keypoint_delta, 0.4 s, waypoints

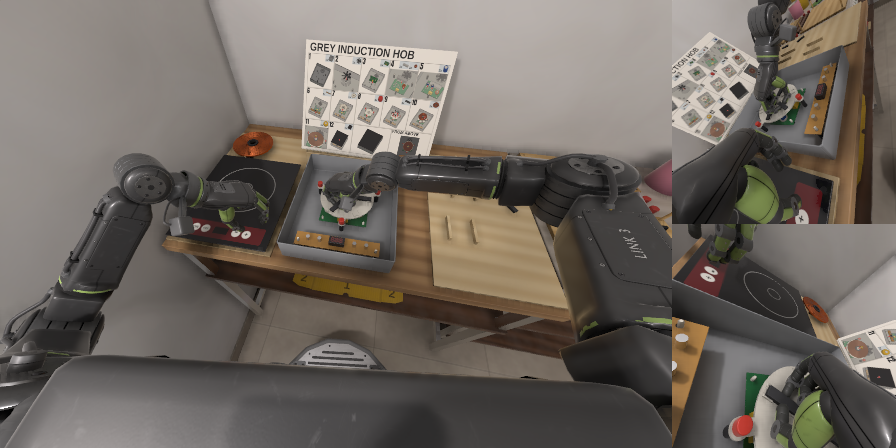R 5 509 420, -3 100 4, -77 -5 64, 3, tips 18 33 106, 18 58 108, 7 45 62, -10 43 56, -22 42 51. L -204 441 314, 2 100 3, -83 3 -55, 37, tips 15 -21 124, 23 -73 125, 7 -72 125, -10 -40 66, -22 -39 60. Base. Head 3 55. Camera 549, 0 82 57, 100 0 0

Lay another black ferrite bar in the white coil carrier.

R500500500508501494494500506t500493501i499508500m500500502r500499502l500499502 L500500500504500502496500497t500500500i500499500m500500500r500500500l500500500 B500500500
